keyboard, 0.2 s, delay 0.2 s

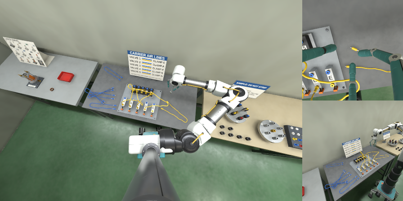R 199 913 463, 0 100 1, 59 0 -81, 45, tips 0 -47 200, 17 10 199, -17 10 199. Base. Head -2 69. Camera 1140, 0 93 36, 100 0 0

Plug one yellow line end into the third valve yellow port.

> d11 f31 s3 x1
